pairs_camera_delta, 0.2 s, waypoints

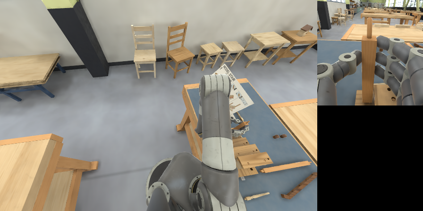R 572 141 754, 99 -9 7, 11 84 -53, 18, tips 0 -24 175, 30 17 178, 0 17 177, -30 18 178. Base. Camera 866, 0 -54 -84

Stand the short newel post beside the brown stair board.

position x=+0 y=+2 z=+3 rotation rx=+0.5 ry=+0.4 rz=-0.2 grip=-15 thumb thumb_x=+0 thumb_y=+26 thumb_z=-11 index index_x=+0 index_y=-15 index_z=-6 middle middle_x=+0 middle_y=-15 middle_z=-6 ring ring_x=+0 ring_y=-17 ring_z=-6 | base forward=+1 left=+0 turn_left=+0.0
